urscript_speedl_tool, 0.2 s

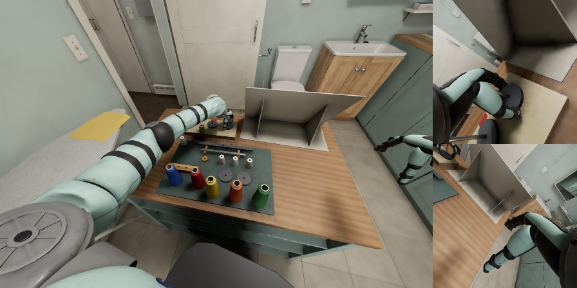R 424 325 207, 0 100 0, 21 0 98, 81, tips 13 -10 103, 18 89 104, 3 90 105. L 38 520 606, 0 100 0, -52 0 -86, 51, tips 13 -7 104, 18 -70 105, 4 -72 105. Base. Camera 558, -4 74 67, 100 5 0

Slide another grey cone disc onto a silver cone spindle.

speedl(in_tool([0.001, -0.001, -0.001, 0.00, 0.00, 0.00]), a=5) # right
rq_move(0) # right
set_thumb([0.000, 0.000, 0.000]) # right
set_index([0.000, 0.000, 0.000]) # right
set_middle([0.000, 0.000, 0.000]) # right
speedl(in_tool([0.001, 0.001, 0.002, 0.00, 0.00, 0.00]), a=5) # left
rq_move(85) # left
set_thumb([0.000, 0.026, 0.000]) # left
set_index([0.002, -0.022, 0.001]) # left
set_middle([0.000, -0.011, -0.001]) # left
set_base([0.000, 0.000, 0.00])
